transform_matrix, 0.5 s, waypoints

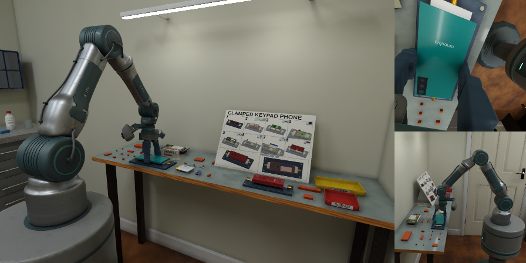R 502 40 28, -10 0 -99, -99 1 10, 76. Base. Camera -331 -626 405, 88 42 -22, 43 -90 1
matrix: -0.008 -0.995 -0.102 0.502 -1.000 0.008 -0.002 0.040 0.003 0.102 -0.995 0.028; gripper: 0.076
base: 0.000 0.000 0.000

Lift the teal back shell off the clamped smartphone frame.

matrix: -0.008 -0.995 -0.104 0.501 -1.000 0.008 -0.002 0.039 0.002 0.104 -0.995 0.063; gripper: 0.068
